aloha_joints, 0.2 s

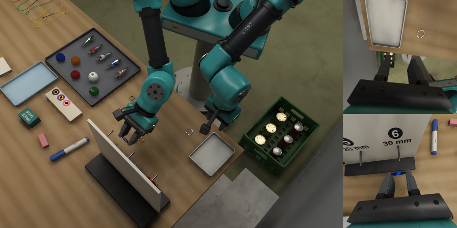R joints -17 51 96 -95 41 110, 791 -71 95, 63 -25 -74, -34 -94 3, 29. L joints -14 37 100 -25 50 7, 634 166 113, 1 -1 -100, -42 -91 1, 42. Camera 1118 165 972, -45 -15 -88, -38 92 4
[-0.252, 0.640, 1.751, -0.436, 0.881, 0.121, 0.44, -0.294, 0.885, 1.676, -1.651, 0.710, 1.928, 0.31]

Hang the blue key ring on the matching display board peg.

[-0.252, 0.639, 1.753, -0.438, 0.879, 0.125, 0.44, -0.285, 0.895, 1.672, -1.703, 0.734, 2.012, 0.00]
